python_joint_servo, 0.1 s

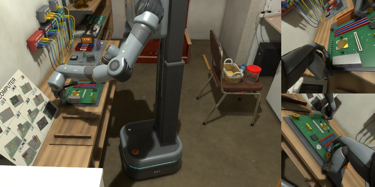R joints -5 31 -66 112 -28 -68 73, 342 -39 29, 1 -1 -100, 100 6 1, 7, tips 17 30 107, 25 63 108, 6 43 72, -13 40 64. L joints 34 37 -52 80 77 -50 -48, 558 106 30, 0 1 -100, -23 97 1, 7, tips 17 -30 107, 26 -64 108, 6 -44 73, -13 -40 64. Torso joints 763. Base. Camera 365 1248 872, -18 -78 -60, -97 23 0
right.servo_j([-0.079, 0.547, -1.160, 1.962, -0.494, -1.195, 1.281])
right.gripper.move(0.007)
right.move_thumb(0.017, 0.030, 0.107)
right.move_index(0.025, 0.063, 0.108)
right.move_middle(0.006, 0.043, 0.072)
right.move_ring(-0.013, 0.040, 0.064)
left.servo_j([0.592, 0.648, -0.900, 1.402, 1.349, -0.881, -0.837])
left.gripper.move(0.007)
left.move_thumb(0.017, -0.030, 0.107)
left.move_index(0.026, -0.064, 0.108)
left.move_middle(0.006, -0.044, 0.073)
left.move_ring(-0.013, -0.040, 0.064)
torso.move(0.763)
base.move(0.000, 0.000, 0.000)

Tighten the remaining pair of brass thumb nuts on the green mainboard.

right.servo_j([0.039, 0.712, -1.215, 2.029, -0.294, -0.978, 1.040])
right.gripper.move(0.000)
right.move_thumb(0.021, 0.053, 0.095)
right.move_index(0.023, 0.044, 0.096)
right.move_middle(0.006, 0.043, 0.069)
right.move_ring(-0.013, 0.040, 0.061)
left.servo_j([0.443, 0.651, -0.854, 1.543, 0.951, -0.758, -0.304])
left.gripper.move(0.000)
left.move_thumb(0.018, -0.034, 0.106)
left.move_index(0.026, -0.060, 0.106)
left.move_middle(0.006, -0.044, 0.074)
left.move_ring(-0.013, -0.040, 0.065)
